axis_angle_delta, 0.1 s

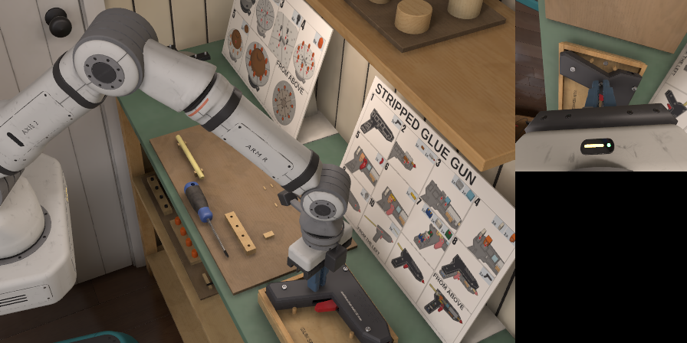R 586 -273 75, 0 0 -100, 88 47 0, 7. Base. Camera 290 -936 1035, 20 69 -69, 96 -27 0

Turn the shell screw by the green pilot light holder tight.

position: 0.1 0.1 0.1; rotation: 0.00 0.00 -1.00 30.0; gripper: 0.0
